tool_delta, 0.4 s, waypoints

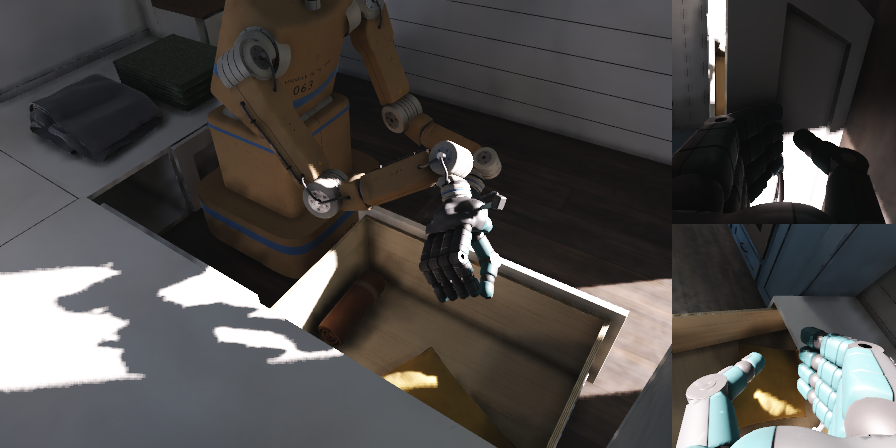R 210 799 673, 5 57 -82, -82 -45 -36, 50, tips 0 -42 180, 43 33 183, 14 33 183, -14 33 183, -43 33 183. L 212 1033 1040, -58 53 -61, 21 83 52, 13, tips 0 27 180, 43 -12 182, 14 -12 182, -14 -12 182, -43 -12 182. Camera 1263, -5 67 74, 100 7 0

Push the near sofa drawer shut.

R500500500500500500486t500507500i500492500m500492500r500492500l500492500 L501437579501507487489t500492500i500503501m500503501r500503501l500503501
